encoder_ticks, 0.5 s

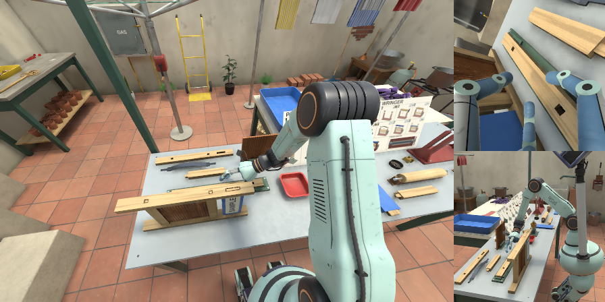R joints 9 38 116 71 62 18, 410 142 898, 0 83 -56, 4 -56 -83, 54, tips 0 -35 146, 31 17 147, -31 18 146. Torso joints 277. Base. Head -9 49. Camera 50 198 1525, 65 -10 -75, -16 -99 0
2145,2485,3365,2860,2749,2250,54,0,-35,146,31,17,147,-31,18,146,277,0,0,2048,1945,2602

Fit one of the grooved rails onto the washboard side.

2136,2454,3352,2879,2755,2007,54,0,-35,146,30,17,147,-30,17,146,277,0,0,2048,1945,2602
